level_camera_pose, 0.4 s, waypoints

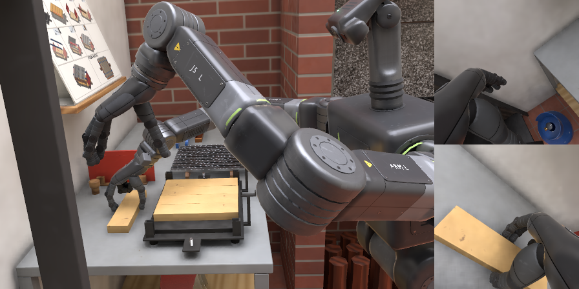R -276 518 1060, 0 100 0, -100 0 5, 62, tips 15 9 125, 24 86 126, 6 85 126, -10 40 66, -22 39 59. L -158 228 667, 5 100 4, 99 -4 -10, 96, tips 15 12 123, 21 -106 124, 4 -106 125, -13 -107 122, -28 -104 102. Base. Camera 1364, -1 31 95, 100 5 0
R431630515500600500400500505062t500500500i500500500m500500500r500500500l500500500 L461557417505600504599496490096t500500500i500500500m500500500r500500500l500500500 B500500500

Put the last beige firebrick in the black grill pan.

R431630515500600500400500505037t500521497i499488499m500486497r500500498l500500498
